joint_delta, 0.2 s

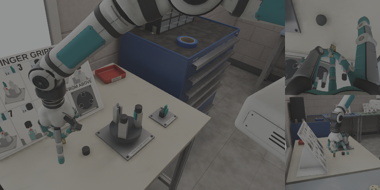R joints -44 75 59 -6 44 -5, 565 460 59, 8 -2 -100, 60 80 3, 7, tips 0 -10 145, 96 -31 142, 6 8 146, -9 13 146, -89 -29 145. Torso joints 841. Base. Camera 45 566 616, 61 -52 -60, -59 -80 9

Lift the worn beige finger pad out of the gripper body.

R501510494502493497493t500505498i500500500m496496497r503496497l499500500 B500500500
